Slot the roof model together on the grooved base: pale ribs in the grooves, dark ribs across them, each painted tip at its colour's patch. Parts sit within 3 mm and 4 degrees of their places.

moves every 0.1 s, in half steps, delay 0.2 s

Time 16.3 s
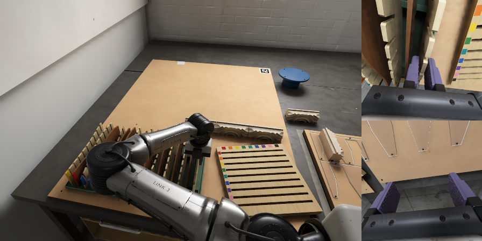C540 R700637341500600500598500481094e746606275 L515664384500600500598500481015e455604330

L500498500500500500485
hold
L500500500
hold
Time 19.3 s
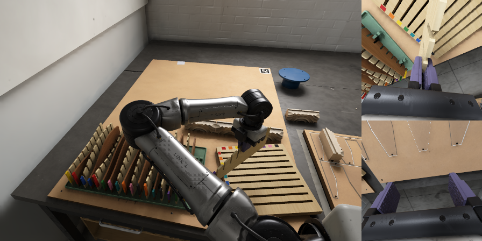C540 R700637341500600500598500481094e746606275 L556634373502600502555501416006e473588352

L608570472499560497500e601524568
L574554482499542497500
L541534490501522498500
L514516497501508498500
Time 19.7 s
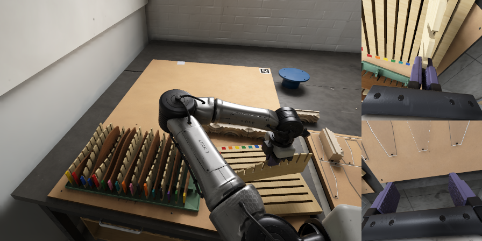C540 R700637341500600500598500480094e746606275 L580647366504600500512500401006e495590368

hold
hold
hold
L502528501
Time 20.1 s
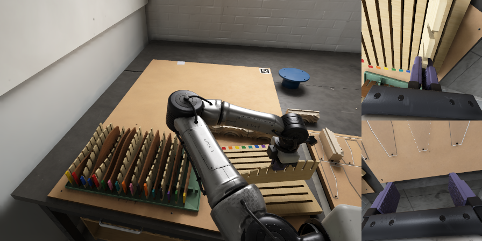C540 R700637341500600500598500481094e746606275 L583650366505600501506500400006e501593371

L501554503
L500552500
L500530500
L497514501499500497500
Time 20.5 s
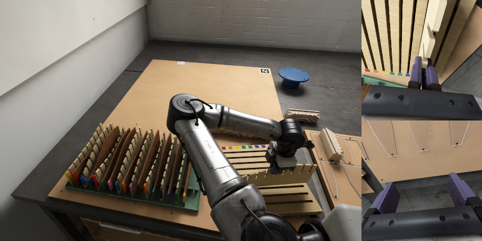C540 R700637341500600500598500481094e746606275 L584658366505600500506500400006e501596372

L495508501
L493506500500500500500
L496508500501500503500
L502512501501500505500
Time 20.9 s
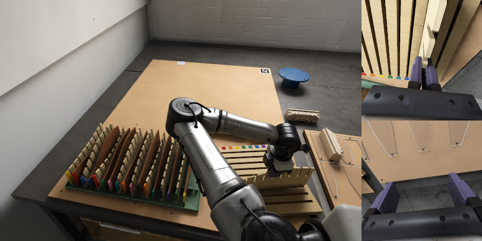C540 R700637341500600500598500481094e746606275 L583661366506600500506500400006e500599372

L504516500500500507500
L504516500500500507500
L504516500500500504500
hold
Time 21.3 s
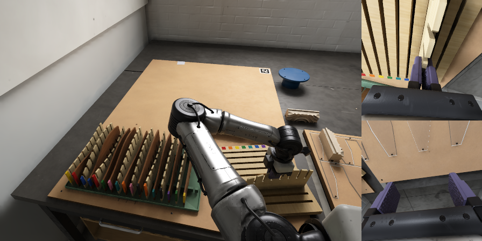C540 R700637341500600500598500481094e746606275 L583664366502600500506500400006e502600373

hold
L500502500
L500502500500500500500
L500502500500500500514
L500502500500500500509
hold
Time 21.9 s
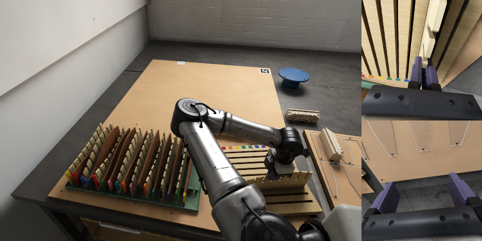C540 R700637341500600500598500481094e746606275 L584665366500600500506500400006e504601374

hold
hold
hold
hold
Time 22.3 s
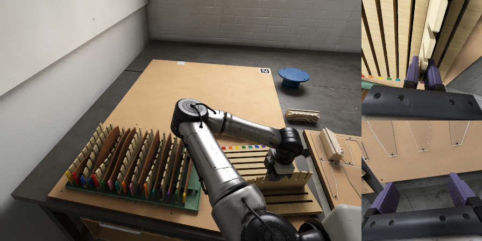C540 R700637341500600500598500481094e746606275 L584665366500600500506500400015e504601374

hold
hold
L500484500
L500468500e499474497
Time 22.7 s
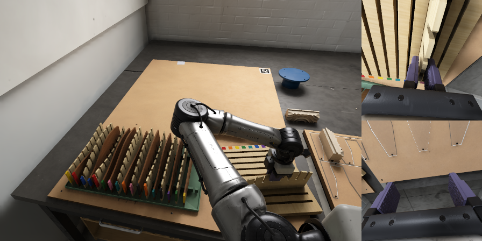C540 R700637341500600500598500481094e746606275 L584665366500600500506500400015e504601374

L500454500
L497452501
L489468503500496500500
L475486506500488500500
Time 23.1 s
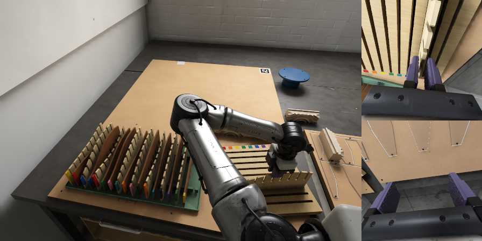C540 R700637341500600500598500481094e746606275 L584658366500600500506500400015e504597373

L442498514500472500500
L409500523500458500500
L383500528499448502500e386506434
L370500529499444502500e385508419
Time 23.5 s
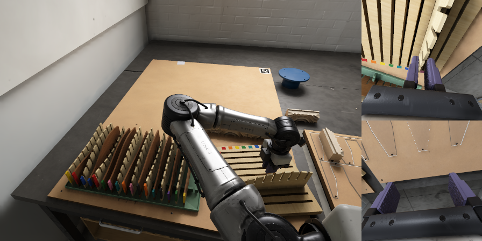C540 R700637341500600500598500481094e746606275 L575655368501600500520500402015e497595370

L368502530500440500500e390510408
L369502531500440500500
L369500531502440501500
L368500533501440503500
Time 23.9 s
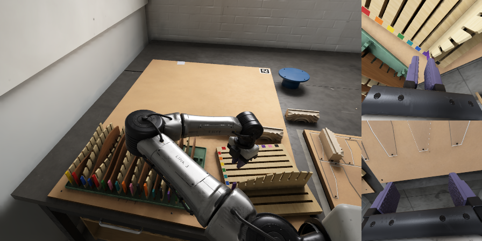C540 R700637341500600500598500481094e746606275 L548655375501600500558499419015e473597354

L368500533499440502500
L371500532500442500500
L379500530500446500500
L393500527499452502500
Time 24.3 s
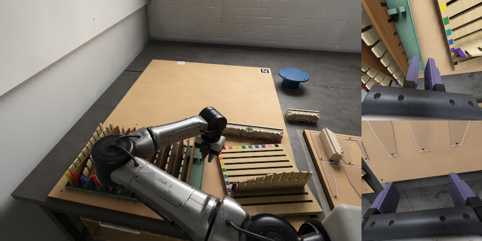C540 R700637341500600500598500481094e746606275 L521655382501600500587499451015e457602334

L426500518501466503500
L461500511502480501500
L487500506
hold
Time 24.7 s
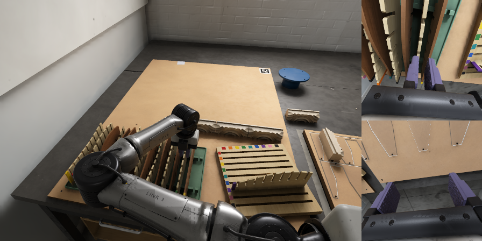C540 R700637341500600500598500481094e746606275 L501655386500600500598500480015e451605322

L500500500
hold
L500502500
L500506500
L502514501
L500530500
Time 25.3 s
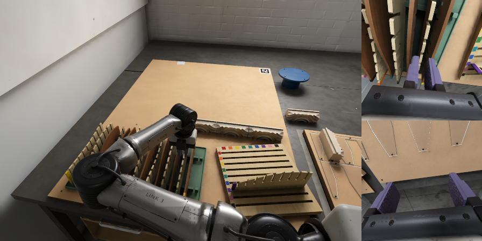C540 R700637341500600500598500481094e746606275 L500655387500600500598500481015e451605322

L500546500
L500552500
L500550500
L500536500
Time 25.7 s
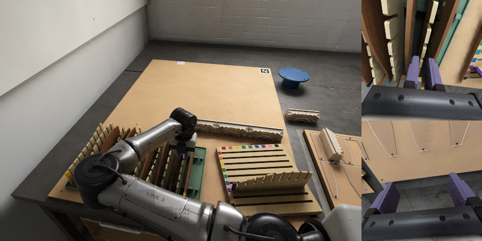C540 R700637341500600500598500481094e746606275 L500661387500600500598500481015e451606322

Re502500501 L500522500e503496507
L500510500
L502502501500500500500
hold
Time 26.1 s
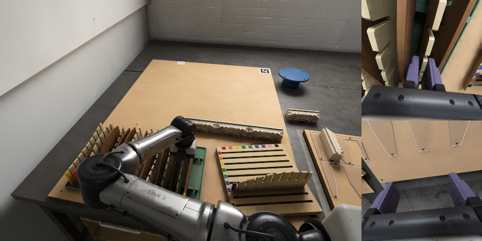C540 R700637341500600500598500481094e746606275 L500669387500600500598500481015e452607323

L500498500500500500485
hold
hold
hold
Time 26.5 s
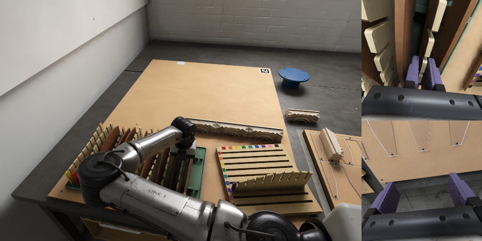C540 R700637341500600500598500481094e746606275 L500670387500600500598500481015e452606324

hold
hold
L500498500
L500486500
L500468500
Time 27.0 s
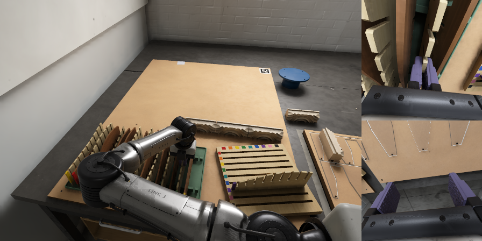C540 R700637341500600500598500481094e746606275 L500670387500600500598500481006e452606323

L500436500
L500406500
L500390500
L500394500
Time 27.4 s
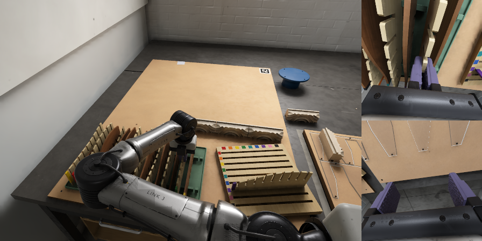C540 R700637341500600500598500481094e746606275 L500660387500600500598500481006e451605322

L500422500
L500452500
L500480500
hold
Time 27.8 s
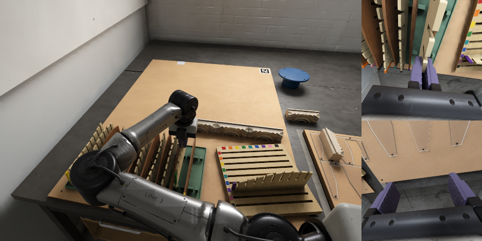C540 R700637341500600500598500481094e746606275 L500641387500600500598500481006e451602322

hold
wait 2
L511490502500504500500
L524480503500512500500
L558478505502526501500e517478534
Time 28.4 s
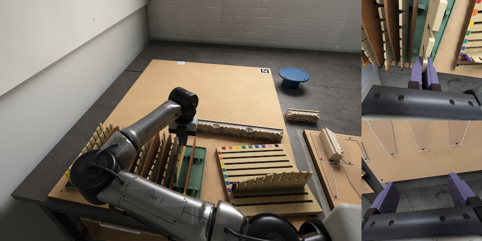C540 R700637341500600500598500481094e746606275 L501639387500600500598500481006e451602322

L590484505503540499500
L615488506503552499500
L624496507501558498500
L629500507501560498500
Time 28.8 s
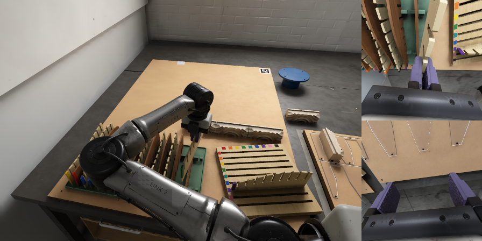C540 R700637341500600500598500481094e746607275 L515635387500600501592501460006e455598329

L627500506501560498500e567470582
L630500506501560498500
L630498506502560497500
L629500507500560496500
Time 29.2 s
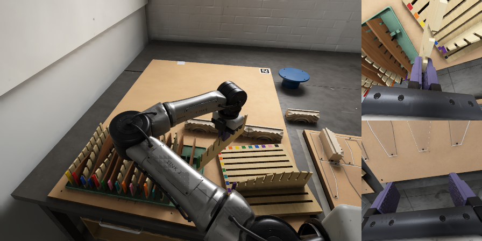C540 R700637341500600500598500481094e746607275 L542635388501600502566501424006e467593346

L629500507499560497500
L620500507501554498500e596486562
L607498504502548497500e589486549
L571498503502534497500
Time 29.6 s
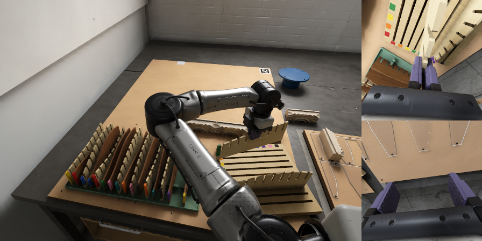C540 R700637341500600500598500480094e746607275 L569635389503600501527500404006e487589363

L538500502499518497500
L512500503500506500500
L502500501500502500500
hold
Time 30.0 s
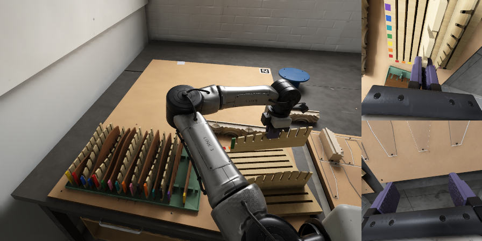C540 R700637341500600500598500481094e746607275 L582635390505600500507500400006e500588370

L500500500
L500504500
L500532500
L500566500
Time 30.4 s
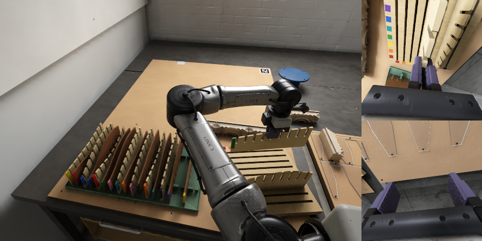C540 R700637341500600500598500481094e746607275 L582635390505600500506500400006e501588370

L500594500
L500602500
L500592500501500498500
L500570500e502532504
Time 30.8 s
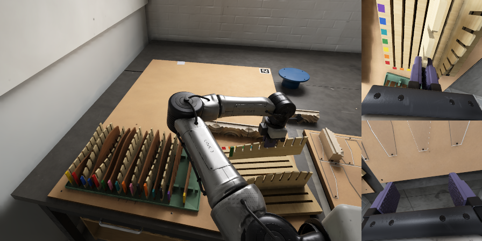C540 R700637341500600500598500481094e746607275 L582651390505600500506500400006e501594372

L500546500e499518502
L499526502e502510501
L497514501499500497500
L494510499
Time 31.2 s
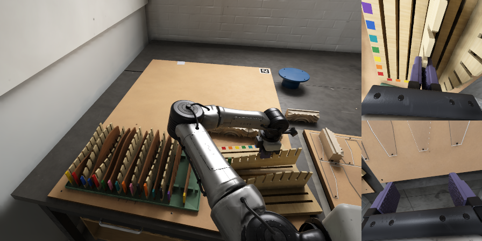C540 R700637341500600500598500481094e746606275 L583664390506600501506500400006e502602373

L493506500500500500500
L496508500501500503500
L500510500500500507500
L502516501499500509500
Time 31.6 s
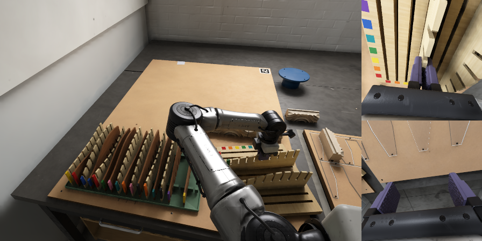C540 R700637341500600500598500481094e746607275 L582666390506600500506500400006e501603372

L502518501
L502516501500500504500
L502510501
hold
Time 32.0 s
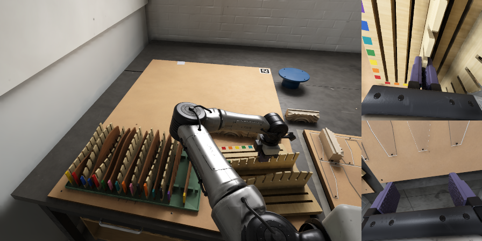C540 R700637341500600500598500481094e746607275 L582669390502600500506500400006e503604373

hold
L500500500500500500514
L500500500500500500509
hold
hold
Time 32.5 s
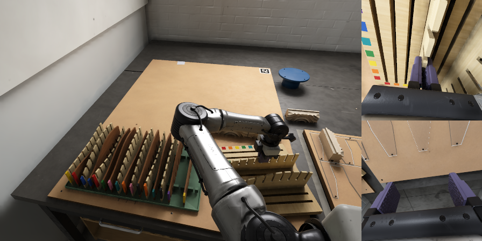C540 R700637341500600500598500481094e746607275 L582670390500600499506499400006e504605374

hold
hold
L500500500
hold
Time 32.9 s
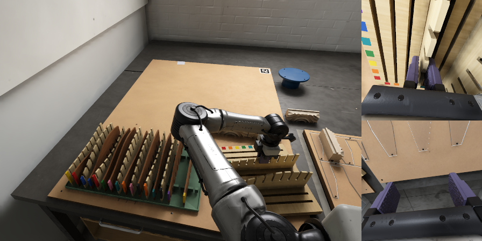C540 R700637341500600500598500481094e746607275 L582670390500600500506500400015e504605374

hold
L500484500
L500464500
L499438502
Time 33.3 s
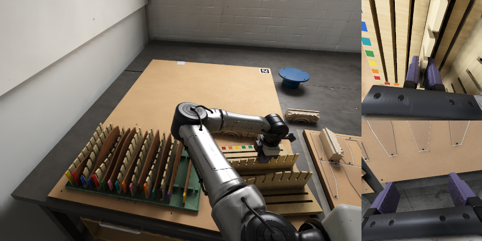C540 R700637341500600500598500481094e746607275 L582670390500600499506499400015e504605374

L493426500500496500500
L469442500500488500500
L439472501500476500500e447478473
L402492500500462500500
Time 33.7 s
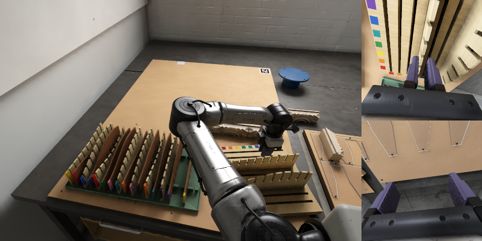C540 R700637341500600500598500481094e746607275 L581657390501600500508500400015e503599373

L376498500500452500500
L363502499499446502500
L362500501499446502500
L362500501500446500500
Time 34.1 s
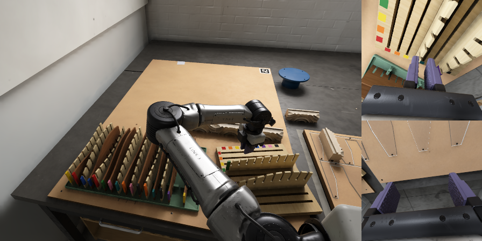C540 R700637341500600500598500481094e746607275 L560655390501600500537500407015e486597364

L362500501500444500500e416510410
L360502500499444502500e428506410
L359500502499444502500
L362500501500446500500
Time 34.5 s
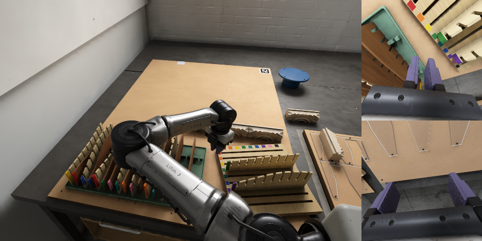C540 R700637341500600500598500480094e746607275 L530655391501600500571500429015e466600346

L365500500500446500500
L373502501499450502500
L387500502501456503500
L422500502501470503500
